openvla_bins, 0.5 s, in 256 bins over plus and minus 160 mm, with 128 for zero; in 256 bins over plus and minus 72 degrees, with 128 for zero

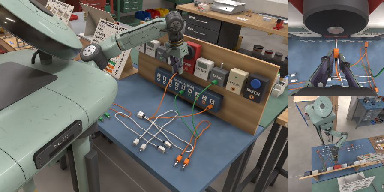R 162 -124 1158, 16 71 69, 70 41 -59, 14. Base. Camera 1558, 5 -85 -52

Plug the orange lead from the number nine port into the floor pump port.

138 123 136 128 127 128 0 128 128 128
